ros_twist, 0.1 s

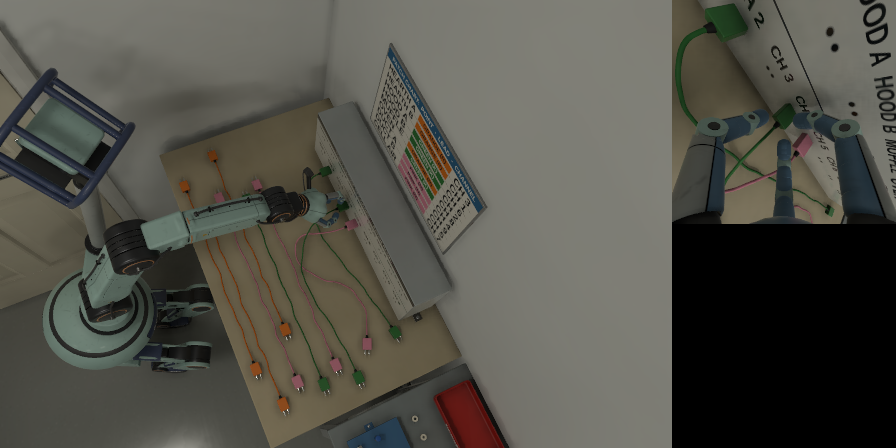R 627 232 92, 65 29 -70, 67 -65 36, 35, tips 0 -28 146, 18 10 144, -24 14 147. Base. Camera 496 -347 1478, 9 35 -93, 100 -4 8

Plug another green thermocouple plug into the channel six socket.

twist: {linear: {x: -0.104, y: -0.005, z: 0.139}, angular: {x: 0.01, y: 0.02, z: 0.64}}
gripper: {position: 0.038}
thumb: {thumb_x: 0.000, thumb_y: 0.000, thumb_z: 0.000}
index: {index_x: 0.000, index_y: 0.000, index_z: 0.000}
middle: {middle_x: 0.000, middle_y: 0.000, middle_z: 0.000}
cmd_vel: {linear: {x: -0.003, y: -0.001}, angular: {z: 0.00}}
